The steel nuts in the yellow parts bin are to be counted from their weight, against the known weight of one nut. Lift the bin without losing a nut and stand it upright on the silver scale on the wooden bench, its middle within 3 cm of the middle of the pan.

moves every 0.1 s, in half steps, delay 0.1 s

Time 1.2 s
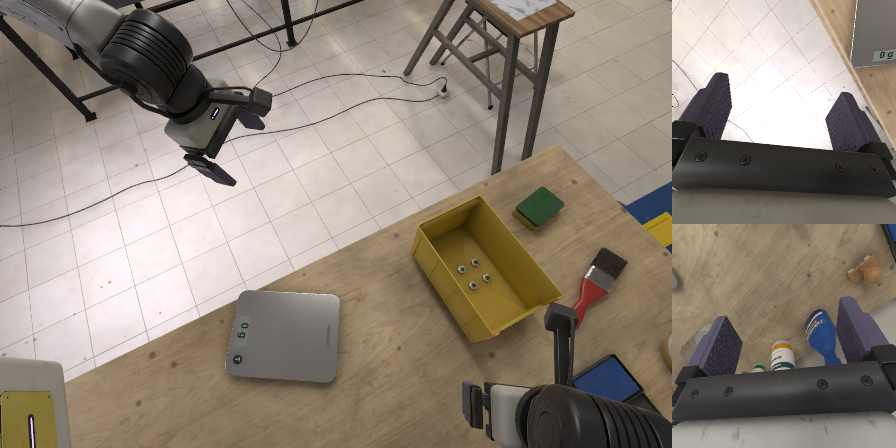C563 R548619248509599513599493488094e518615176 L457605336528596503463513408094e371526351

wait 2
L499498502496498498500
L499496506493496495500e486506503
L501494513491496492500
L501492518487494486500e469516506
L502490520482492481500e459522509
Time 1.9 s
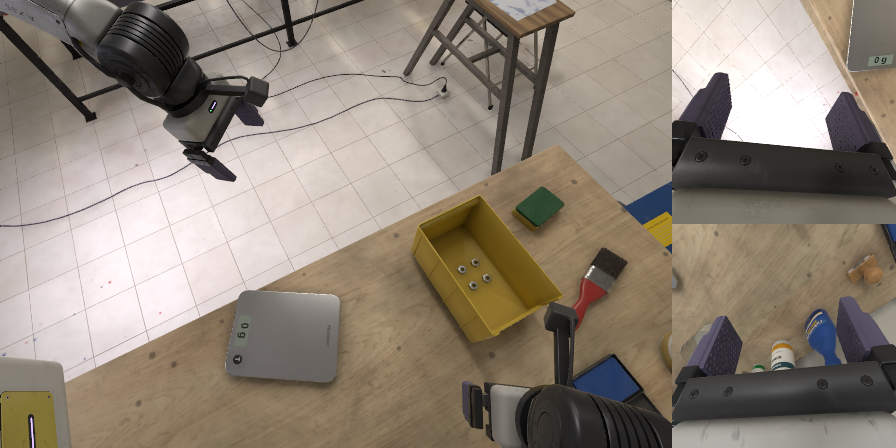C563 R548619248508599513599493488094e518615176 L457604337532595498466510407094e369528351

L504486526479488478500e452528510
L506486531477486473500e449540513
L508484538473486467500e444548515
L508482543473484462500e442556514
L512482549470482459500e441568516
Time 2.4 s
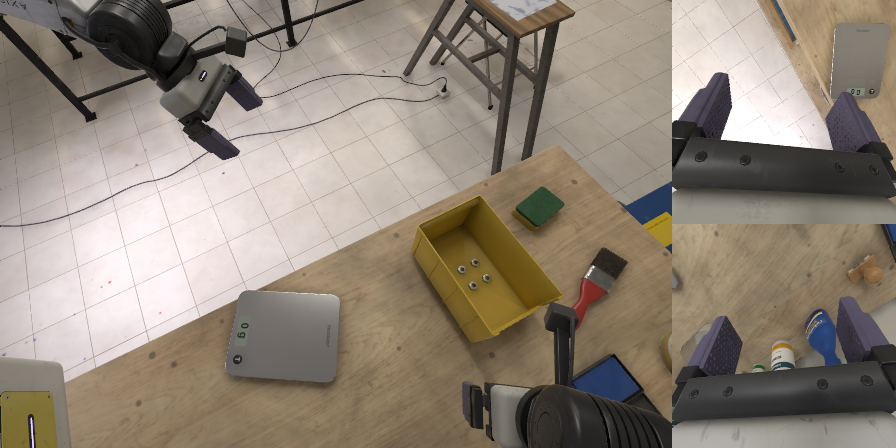C563 R548619247508599514599493488094e518615176 L458600345555582484477497403094e356536354

L514484554469480456500e447578517
L518486560468476452500e454588517
L520490565469474450500e458596517
L523498569469470450500e473604517
L529506569470468452500e490612518
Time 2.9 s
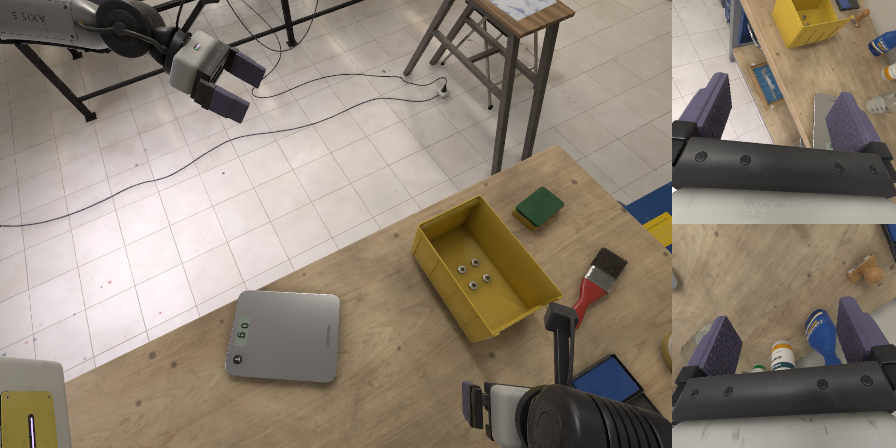C563 R548619248508599514599493488094e518615176 L462596360586547480491476403094e343558359

L536520568471466457500e506614518
L545532563471466461500
L555546554472466469500
L569558542473466476500
L582566526475468483500e573594512
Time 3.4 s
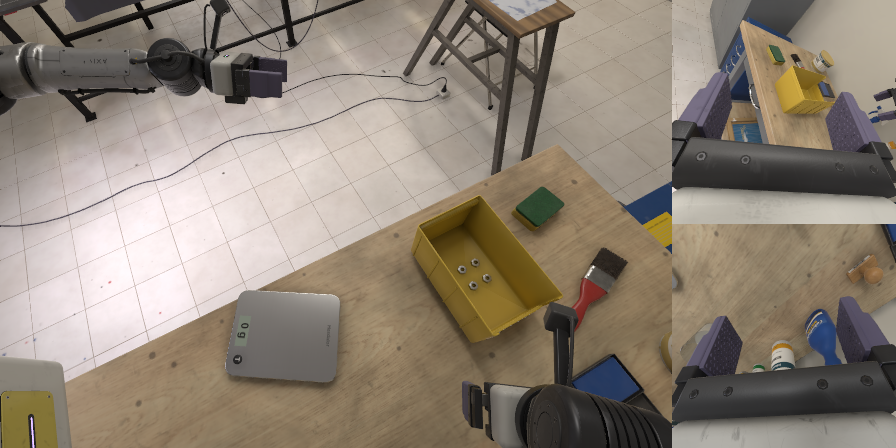C563 R548619248508599513599493488094e518615176 L474604377599512501507452413094e346587363

L593572507477470492500e592584509
L602580485479474504500e602576505
L610576462484482513500e610558501
L612572446488488519500
L612566431493492525500
